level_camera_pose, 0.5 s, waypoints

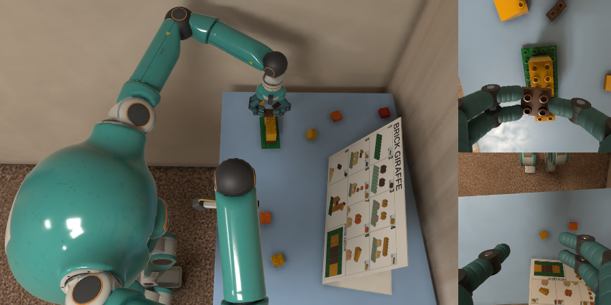R -2 899 345, 0 100 0, 3 0 100, 55, tips 0 -37 145, 12 35 146, -12 35 146. L 106 1153 839, -2 100 1, 99 2 -13, 25, tips 0 23 129, 12 -19 131, -12 -19 131. Base. Camera 1253, -2 86 51, 100 2 0
R499725336500600500503500600055t500500500i500500500m500500500 L527788460498600501599502487025t500500500i500500500m500500500 B500500500

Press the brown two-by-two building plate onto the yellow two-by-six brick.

R499725336500600500503500600056t500499500 L530790455498600500600502502010t500482488i500514493m500516492
